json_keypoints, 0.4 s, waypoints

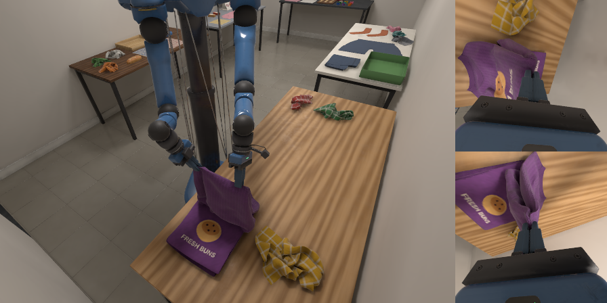R 564 -199 1106, 15 46 -88, -65 71 26, 6. L 709 -71 1106, 39 -23 -89, 54 -72 43, 4. Base. Camera 1226 -279 1798, -69 23 -68, 34 94 -4
{"right": {"points": [546.5, -254.3, 1210.9, 572.7, -208.2, 1102.5, 555.7, -189.7, 1109.4]}, "left": {"points": [661.6, -42.8, 1213.1, 715.1, -79.7, 1111.5, 702.0, -62.2, 1101.1]}, "base": [0.0, 0.0, 0.000]}

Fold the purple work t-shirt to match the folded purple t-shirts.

{"right": {"points": [533.3, -239.4, 1210.9, 559.9, -193.6, 1102.4, 542.9, -174.8, 1109.3]}, "left": {"points": [650.8, -28.7, 1212.7, 702.7, -64.5, 1110.1, 692.0, -49.9, 1101.6]}, "base": [10.8, -19.2, 0.006]}
